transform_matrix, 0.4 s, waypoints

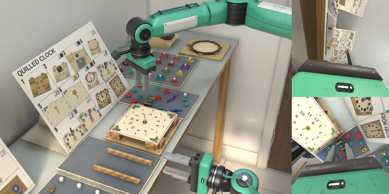R 695 -105 96, 0 -1 -100, 89 -45 1, 32. L 476 188 59, 100 1 1, -1 0 100, 44. Base. Camera 207 874 768, 36 -75 -55, -91 -42 -3
right matrix: 0.451 0.892 0.003 0.695 0.892 -0.451 -0.005 -0.105 -0.003 0.005 -1.000 0.096; gripper: 0.032
left matrix: -0.005 -0.006 1.000 0.476 1.000 0.005 0.005 0.188 -0.005 1.000 0.006 0.059; gripper: 0.044
base: 0.000 0.000 0.000

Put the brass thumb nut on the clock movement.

right matrix: -0.236 0.972 0.010 0.732 0.972 0.236 0.000 -0.174 -0.002 0.009 -1.000 0.096
left matrix: -0.005 -0.006 1.000 0.476 1.000 0.004 0.006 0.188 -0.004 1.000 0.006 0.059
